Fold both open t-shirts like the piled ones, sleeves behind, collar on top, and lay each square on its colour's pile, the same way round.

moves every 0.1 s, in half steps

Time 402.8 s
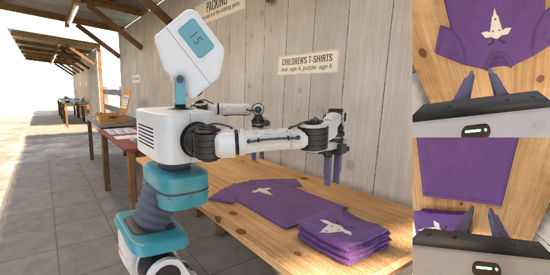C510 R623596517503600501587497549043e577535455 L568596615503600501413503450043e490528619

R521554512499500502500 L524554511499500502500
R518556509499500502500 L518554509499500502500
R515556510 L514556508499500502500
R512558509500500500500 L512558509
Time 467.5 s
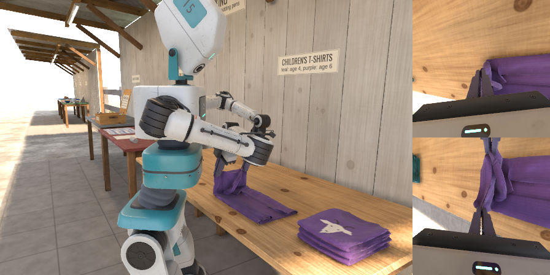C510 R510599566481585548544551426005e536546459 L545600586476593528545536418005e519517627

R504498491 L505498491
R510496480 L512496481502500501500
R515494472 L516494470
R521494463 L521492463504500501500
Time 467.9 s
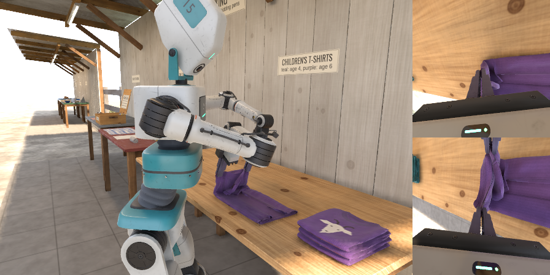C510 R513598561481585548544552426005e537546455 L548599581475593529544537418005e524516624

R526494454498498499500 L526490454504500501500
R529492447 L531490447504500501500
R530492443497500501500 L532492444504500501500
R530496443497500501500 L532494444504500501500
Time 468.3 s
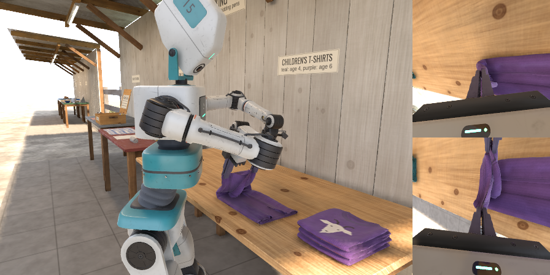C510 R519597549481586547544550426005e539544444 L555597570474591532544540420005e535516613

R532498444 L532496444504500501500
R532498444 L532498444504500501500
R532500444 L532500444504500501500
R532500444 L532500444504500501500
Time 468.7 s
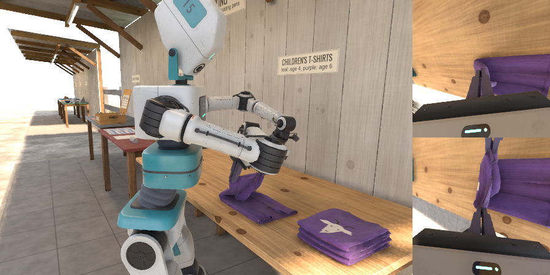C510 R527597536481586547545550426005e538544431 L562596557472590535543544421005e545516599

R530502443 L532502444504500501500
R530502443 L532502444504500501500e530500426
R532504444 L532504444504500501500
R532506444 L531504446504502501500
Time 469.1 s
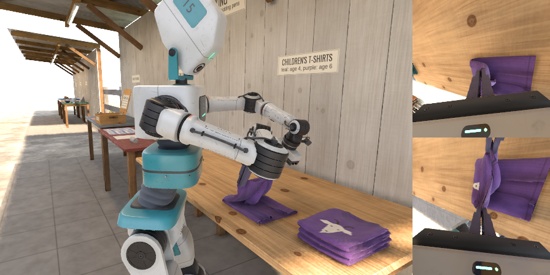C510 R534597524481586547545550426005e536543419 L569597544470588537542547423005e551517583

R527506450 L529506453504502501500
R524504460 L524504460504500500500
R518504470 L518504470503500499500
R513504477 L512504479
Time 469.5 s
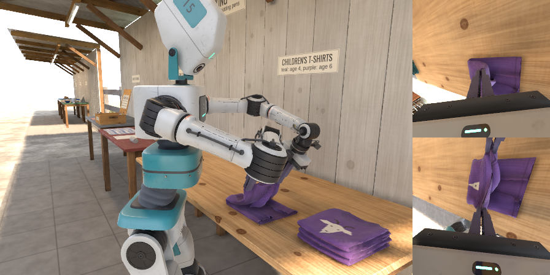C510 R539598515481586547545550426005e533543411 L574598536470587540542550424005e554519570

R507502488 L506502489500500500500
hold
L500500500
hold
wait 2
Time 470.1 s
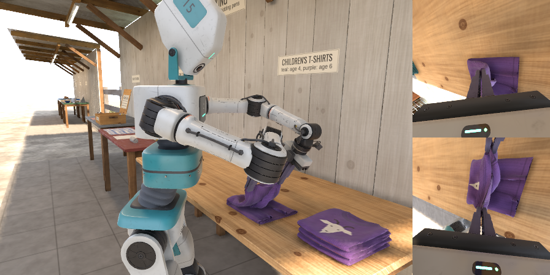C510 R539598514481586547545550426005e532543410 L575598535470587540542549424005e554520569

R502504494 L504504495502500501500
R504510489 L506510489
R509516482502500501500 L511516483504500501500
R512520479 L514520480
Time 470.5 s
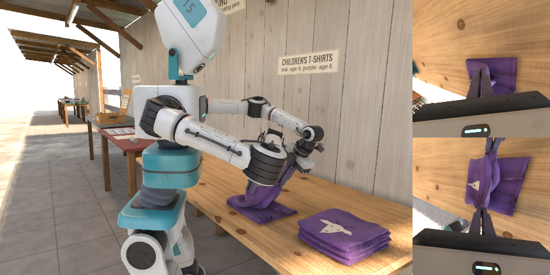C510 R540600512481586547545550426005e531544408 L576600533469586541541551425005e554522564

R513524477504500501500 L513524477502502501500
R513528477 L513528477502502501500
R512530479502500501500 L512528479504500501500
R510530478502500501500 L512530481
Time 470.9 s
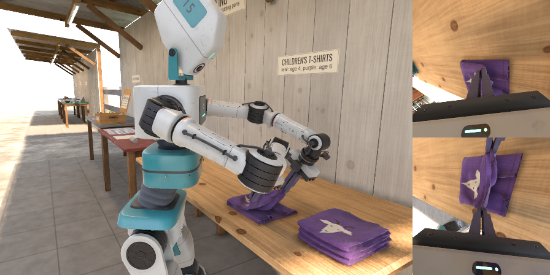C510 R543606507480585549544552427005e528546405 L579606528467584543540553426005e554527554

R509530482504500501500 L511532483503502499500
R508532484 L510532485503502499500
R508530486502500501500 L510532485504500501500
R507530488503500503500 L509532486
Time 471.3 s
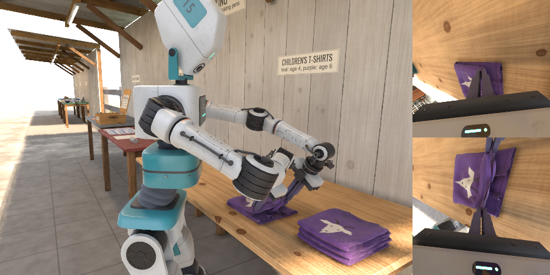C510 R545613503479584551544554428005e525550403 L581613525467583545540555427005e551533542

R505524491 L506526489
R504516495 L504518495503502499500
R501508496
L500502500500500500500
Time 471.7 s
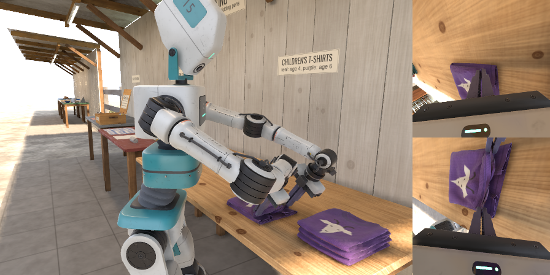C510 R546617502478583551543555429005e524551402 L582617523467582546539556427005e547538535

R500500500
hold
R500500500500500500517 L501500498500500500517
hold
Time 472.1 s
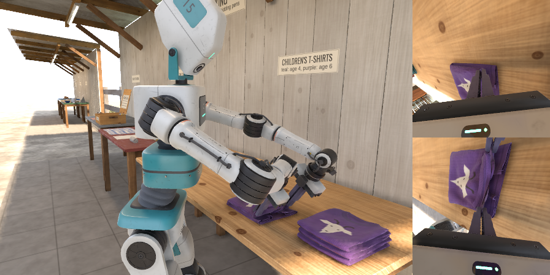C510 R546617502478583551543555429005e524551402 L582617523467583545539556427005e547538535

hold
hold
hold
hold
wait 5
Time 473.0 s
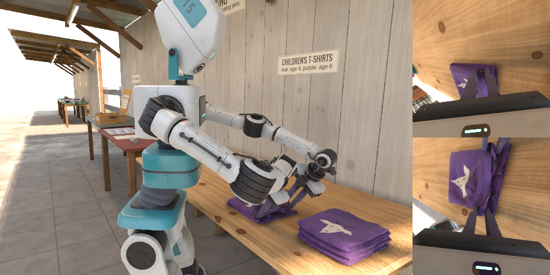C510 R546617502478583551543555429022e524551402 L582617523467583546539556427022e547538535

hold
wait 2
R501500498498500499500 L502502501498500499500
R503502497495500496500 L503502499494500498500
R504502495491500495500 L504502495491498495500
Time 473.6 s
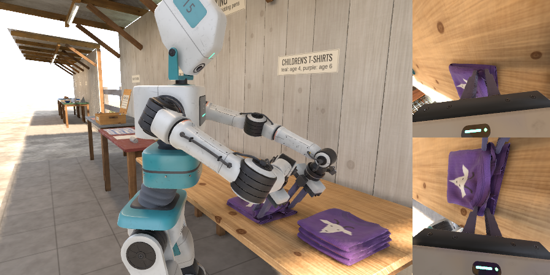C510 R547617501480585549544553427022e524551403 L582617523468584543540554426022e548537537

R504502495489500494500 L503502493488498493500
R505504491486500492500 L504504491484500492500
R506506489484500492500 L507504488482500491500
R509504486483502489500 L508506486480498490500
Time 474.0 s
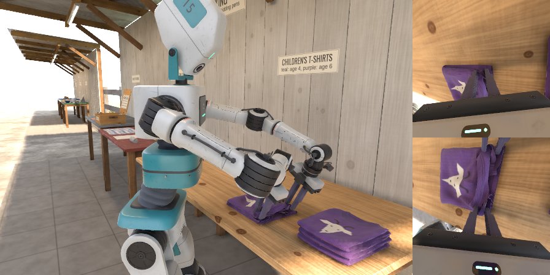C510 R548618499485591540547542422022e527548404 L583618520474591532544541420022e552533549

R508506484479502488500 L508506484479498488500
R508506484476500489500 L510506485479498488500
R510506485476500489500 L511506483477498487500
R512506481477502487500 L512506481477500487500
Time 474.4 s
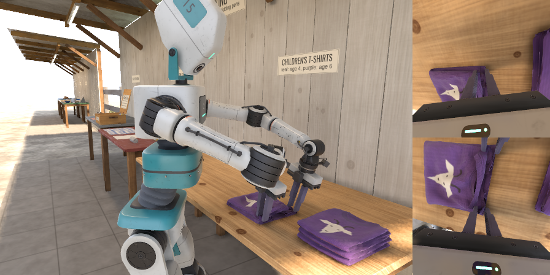C510 R550620496495597523549523416022e530545408 L586620517483597516548523415022e554531561

R510506480477502487500 L510504480476500489500
R510504480479500488500 L510502478478498490500
R513502477481500488500 L513502477481498488500
R516500474482500491500 L514502473483500489500
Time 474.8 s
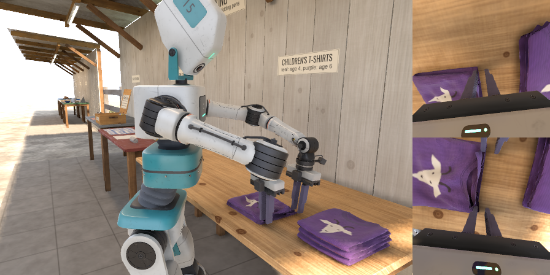C510 R553620491504600508550505413022e534542413 L588620512492600501550505413022e553530569

R516502470484500492500 L517502472484500492500
R515500472486500492500 L517502472486500492500
R513500477489500494500 L513500477489500494500
R509496486495500496500 L508496486493500497500
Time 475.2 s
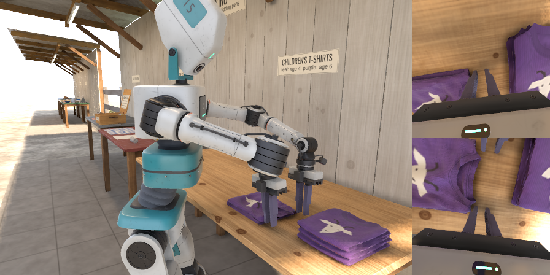C510 R556620485509600499550494413022e535540414 L592620506497600491550494413022e553531571

R502490494 L502490494
R500476500 L500476500500500500500
R500464500 L500462500
R500456500e506472496 L500456500502500501500
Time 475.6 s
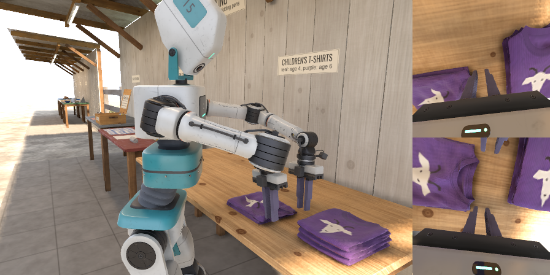C510 R556614485510600499550494413022e535537413 L592614506497600491550493413022e553529572

R498456499501500503500e505470493 L500456500
R500458500 L500458500504500501500
R500462500503500503500 L500462500
R500470500 L500468500501500503500
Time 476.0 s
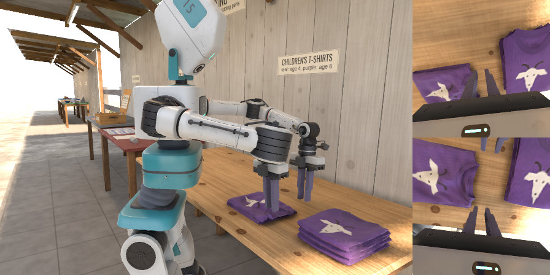C510 R556605485508600500550496413022e536531411 L592605506496600493550496413022e554524572

R500476500502500501500 L499476502501500503500
R499488502 L500488500502500501500
R500496500
hold
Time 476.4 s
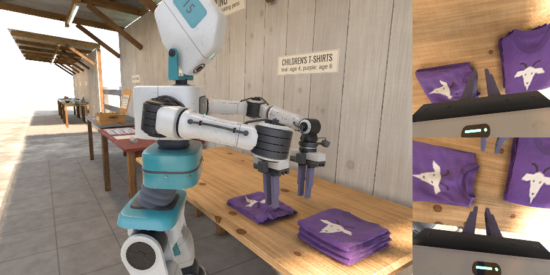C510 R556603485508600501550497413022e536530411 L592603506496600494550497413022e554523572

hold
R499500502500500500532 L501500503500504500530
L503498503500508500500
R497500501502500501500 L505498504500512500500
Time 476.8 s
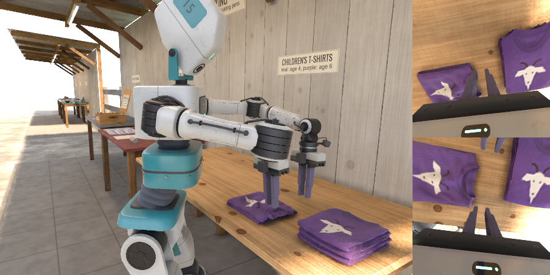C510 R556603485508600501550497413022e536530411 L592602506495600494546497411023e554523572

L507498505498514499500
R497500501 L507498505498516499500
R497500501503500499500 L507498505500516500500
R496502500 L509498505500518500500
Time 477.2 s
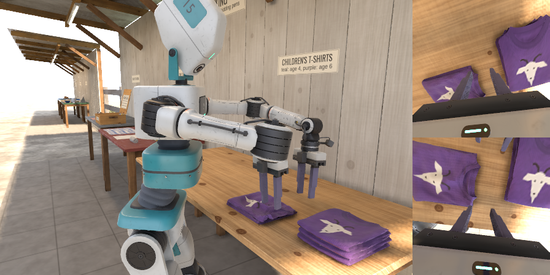C510 R555603485508600503550498413054e535530410 L594602507495600494535496406052e554523572

R496502500 L508498507498522499500
R495500502502500501500 L508498507498524499500
R494500504 L510496508499524497500
R495500502502502501500 L510496508499526497500
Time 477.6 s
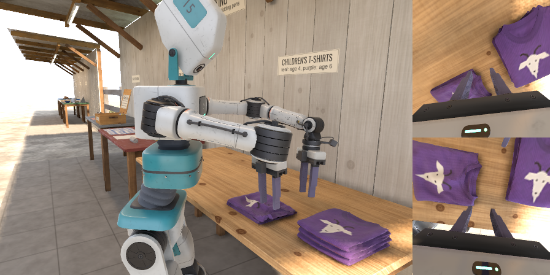C510 R554603486508600504550499413054e535531409 L596601509495600493516494402052e554523572

R495500502503502499500 L512496509498530499500
R495500502503500499500 L511498511498532499500
R495500502 L511498511498532499500
R494500504504500501500 L511498511498534499500
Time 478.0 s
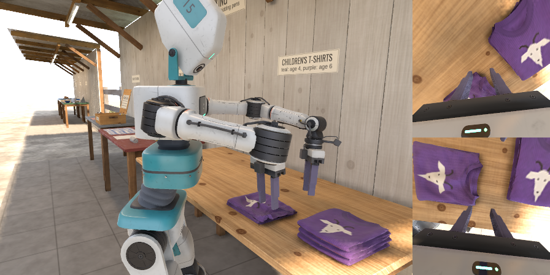C510 R553603486508600506549501413054e535531409 L598601511493600493492493401052e554523572

R494502504 L509498510498536499500
R495502502503500499500 L507498509499536497500
R494500504503500499500 L508498507499536497500
R495500502 L507498509498538499500
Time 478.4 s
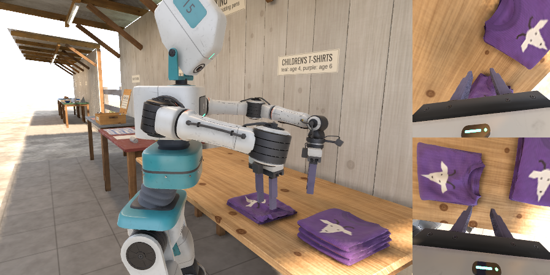C510 R552603487508599508549503413054e534532408 L600600513493600494464492407052e554523572

R497500503502500501500 L503500508498538499500
R497502503504500501500 L502500507498536499500
R496500505 L502500507498536499500
R496500505503500499500 L502500505498536499500
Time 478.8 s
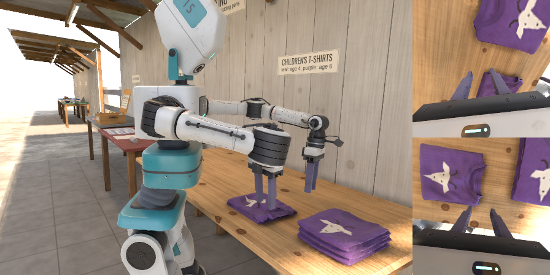C510 R551603488508599510549505413054e534532407 L600600515491600495439491421052e554524572

R496502505 L500500504498536499500
R497502503502500501500 L497500503497536501500
R498502506 L496502505497536501500
R498502506502498501500 L496502505498536499500
